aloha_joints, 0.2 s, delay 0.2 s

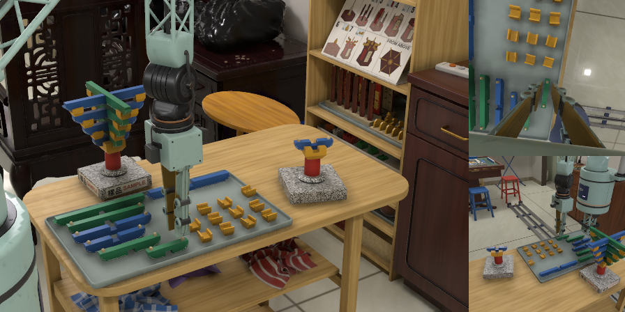R joints -29 55 128 1 -4 27, 536 285 78, 1 0 -100, 2 -100 0, 28. Torso joints 227. Base. Camera -79 -1015 923, 46 78 -43, 86 -51 -1
[-0.513, 0.965, 2.233, 0.026, -0.062, 0.473, 0.16, 0.227, 0.000, 0.000, 0.000]

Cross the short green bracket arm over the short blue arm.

[-0.514, 0.976, 2.224, -0.010, -0.055, 0.510, 0.16, 0.228, 0.000, 0.000, 0.000]
